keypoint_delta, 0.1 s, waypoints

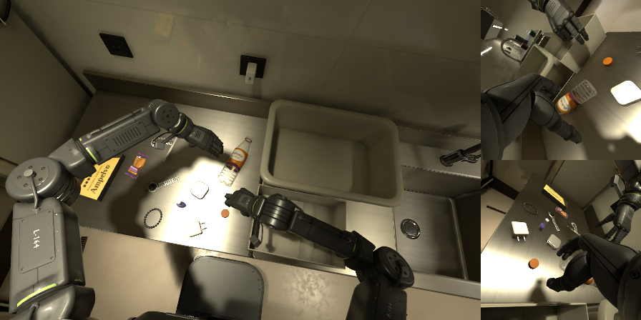R 25 723 133, 0 100 0, -83 0 56, 46, tips 12 10 104, 20 68 106, 5 69 105, -8 34 55, -18 33 50. L -86 697 320, 5 99 11, -95 1 33, 81, tips 12 11 103, 17 -87 105, 3 -89 106, -10 -90 102, -23 -86 87. Base. Camera 1666, 4 92 38, 100 -5 0

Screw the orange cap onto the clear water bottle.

R495513501503499498496499503t499500500i500501499m500500500r500500499l500500499 L510507503504500496496499500t500496502i500502501m500504500r500504500l499500500 B500500500
